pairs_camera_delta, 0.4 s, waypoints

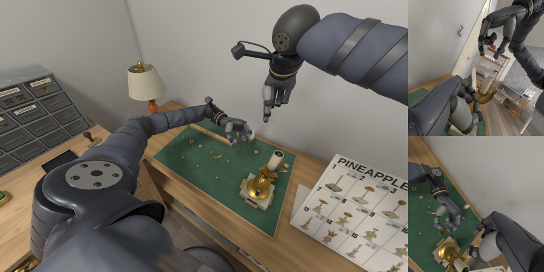R 190 -64 440, 2 88 47, 36 -44 82, 16, tips 15 25 124, 15 68 125, 7 44 74, -10 41 66, -21 39 59. L 139 27 534, 8 88 -47, -95 21 22, 0, tips 18 -35 106, 20 -53 108, 7 -43 68, -10 -41 61, -22 -40 55. Base. Camera 613, 0 -70 -71

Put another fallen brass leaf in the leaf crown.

R: position x=-30 y=+2 z=+3 rotation rx=+6.3 ry=-5.6 rz=-14.9 grip=-1 thumb thumb_x=+0 thumb_y=+0 thumb_z=+0 index index_x=+0 index_y=+0 index_z=+0 middle middle_x=+0 middle_y=+0 middle_z=+0 ring ring_x=+0 ring_y=+0 ring_z=-1 little little_x=+0 little_y=+0 little_z=-1 | L: position x=+16 y=-17 z=-15 rotation rx=-12.7 ry=-1.4 rz=-5.9 thumb thumb_x=+0 thumb_y=-2 thumb_z=-1 index index_x=+0 index_y=+2 index_z=-1 middle middle_x=+0 middle_y=+0 middle_z=+1 ring ring_x=+0 ring_y=+0 ring_z=+0 little little_x=+0 little_y=+0 little_z=+0 | base forward=+0 left=+0 turn_left=+0.0
